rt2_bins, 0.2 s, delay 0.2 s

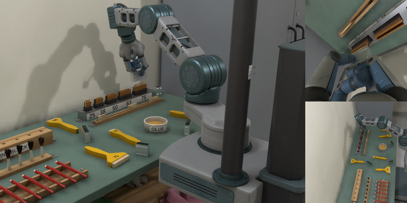R 686 -303 130, 4 -39 -92, 100 5 2, 13, tips 0 -15 157, -15 0 128, 0 17 161, 23 0 97. Base. Camera -534 1012 615, 62 -72 -33, -75 -66 2

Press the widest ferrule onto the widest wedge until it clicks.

0 128 127 128 128 128 128 255 128 128 128 128 128 128 128 128 128 128 128 128 128 128 128
